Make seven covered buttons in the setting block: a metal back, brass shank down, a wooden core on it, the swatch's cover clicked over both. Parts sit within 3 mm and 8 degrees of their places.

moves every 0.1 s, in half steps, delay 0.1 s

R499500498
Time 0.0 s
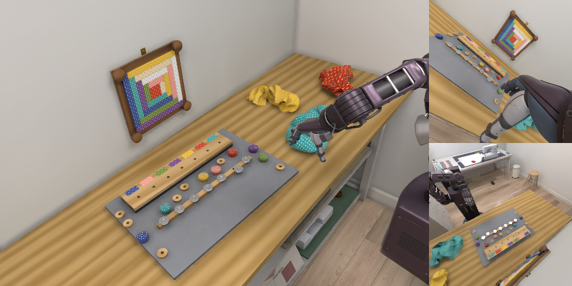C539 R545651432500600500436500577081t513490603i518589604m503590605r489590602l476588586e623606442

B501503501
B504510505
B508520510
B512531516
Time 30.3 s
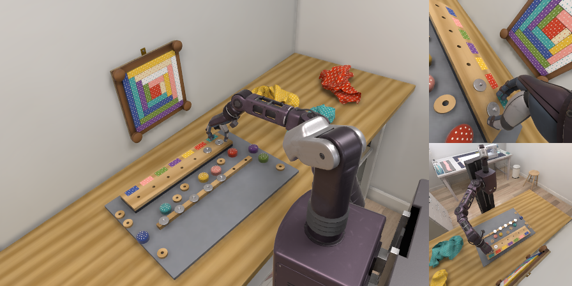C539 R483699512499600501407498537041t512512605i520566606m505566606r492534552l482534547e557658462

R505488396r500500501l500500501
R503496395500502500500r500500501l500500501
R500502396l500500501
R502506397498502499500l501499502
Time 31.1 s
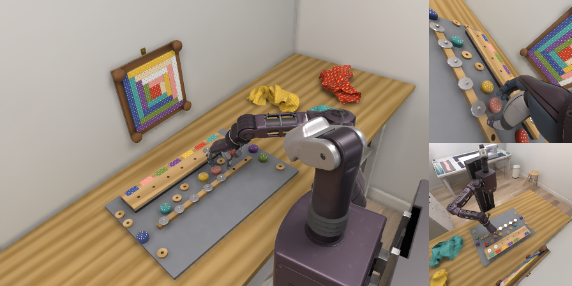C539 R484699472499600501408498540042t512512605i520566606m505566606r492533555l483533550e574655459

R501534487500500500500
R499530497
R498524499
R498512499
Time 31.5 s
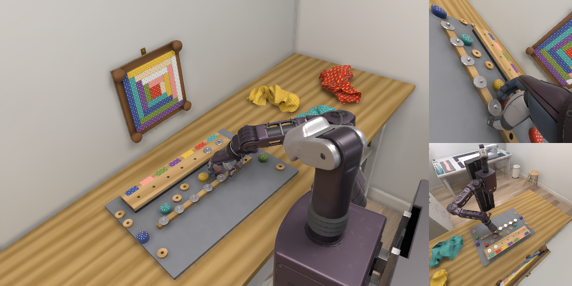C539 R485705468498600501409498540042t512512605i520566606m505566606r492533555l483533550e574656459

hold
hold
R498500499t500505500i500495500m500494500
R498500499500502500500
R498500499500504500500t500505500i500494500m500494500
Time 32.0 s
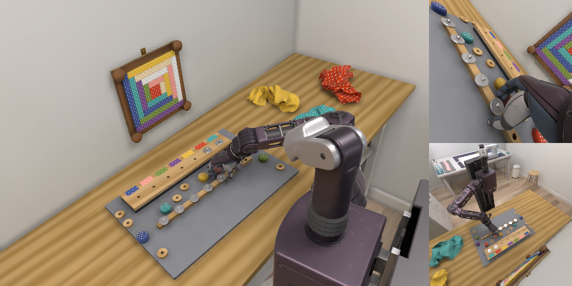C539 R484707468498600501408498540040t512513605i520566606m505565606r492533555l483533550e574656459

R499500497500504500500t500505500i500494500m500495500
R499500497500504500500t500504500
R499498497t500502500i500499500m500499500
R499492497501502498500t501504499i500498499m500497499l500500499
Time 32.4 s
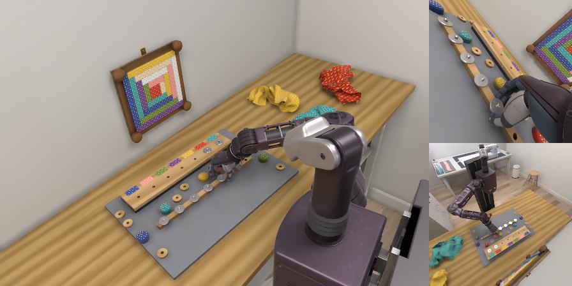C539 R484707468498600501410498543029t512518605i520559606m505559606r492533555l483533550e573657459

R499484497t501506498i500497499m500497498r500500498l500500498
R499472497t501507498i500495499m500495498
R496462502t500507499r500500497l500500498
R478456522l500500498
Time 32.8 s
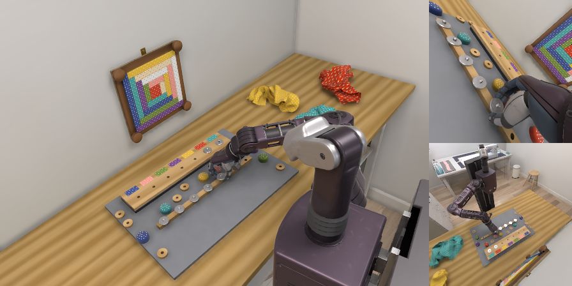C539 R484705468499600501410499543028t513518604i520558605m505558605r492533554l482533549e573656459

R456458544500498500500r500500498
R440468560i499497499r500501498l500501498
R434480566500496500500
R432490569
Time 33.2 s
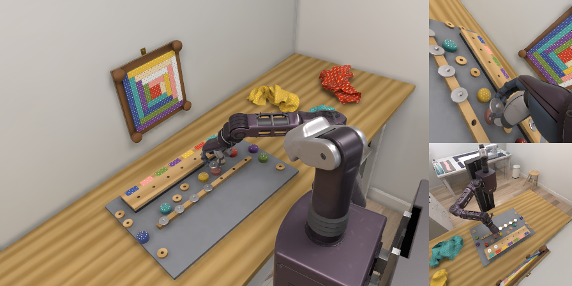C539 R477696476499600501410499543027t512518604i520557605m505558605r492533551l482533546e565657461

R433498567502498501500
R444506556502498501500t501507499r499501499e433502500
R461510540
R480506523
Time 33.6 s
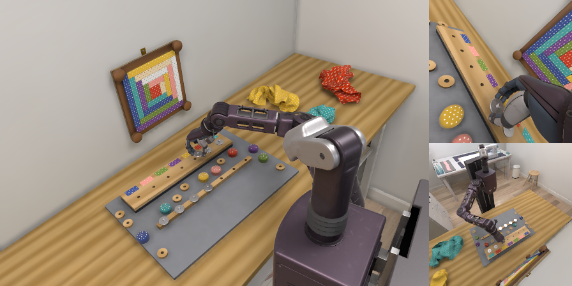C539 R464696490499600500409499540027t512518604i520558605m505558605r492534550l482534546e549659462

hold
hold
hold
R499500497
